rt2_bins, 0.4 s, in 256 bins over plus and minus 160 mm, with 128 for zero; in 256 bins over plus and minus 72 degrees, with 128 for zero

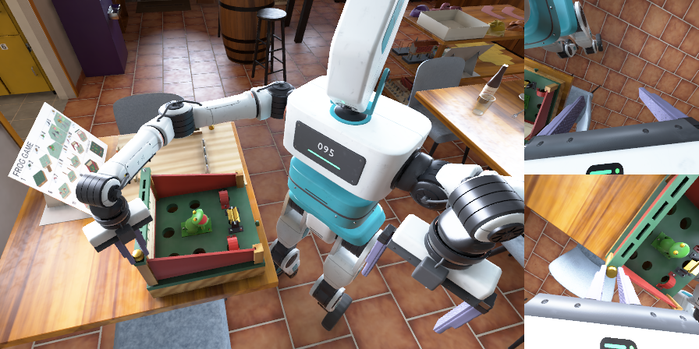R 602 -218 242, 0 0 -100, -100 6 0, 26. L 319 304 419, 0 0 -100, 0 100 0, 128. Base. Camera 647 256 939, -50 -47 -73, -70 71 2

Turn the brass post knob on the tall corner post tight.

0 128 128 128 128 128 128 171 128 128 128 128 128 128 0 128 128 128
